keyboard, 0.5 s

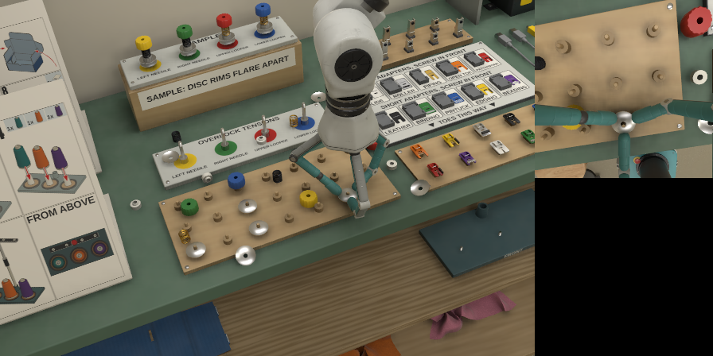R 62 746 686, 0 100 0, 95 0 -32, 22, tips 0 -16 166, 15 9 167, -15 9 167. Base. Camera 732, -6 70 71, 100 9 0

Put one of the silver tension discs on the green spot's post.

> a66 r26 w46 x15
